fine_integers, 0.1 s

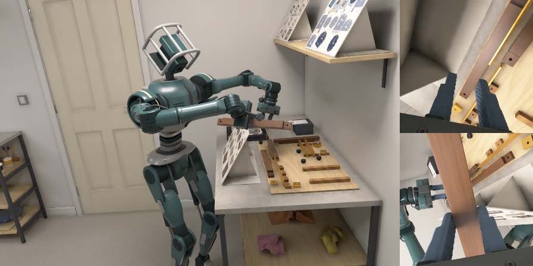R 500 -23 356, -16 79 -59, 11 -58 -81, 29. L 375 307 215, -12 -31 -94, 65 70 -31, 26. Base. Camera 1183 -1100 770, -63 70 -33, 76 64 -11
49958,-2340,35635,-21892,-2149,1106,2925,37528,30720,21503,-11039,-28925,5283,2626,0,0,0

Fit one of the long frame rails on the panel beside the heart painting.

50369,-2832,35358,-23186,-2673,1185,1895,35564,35425,18454,-12697,-28607,2554,2626,-8,20,3
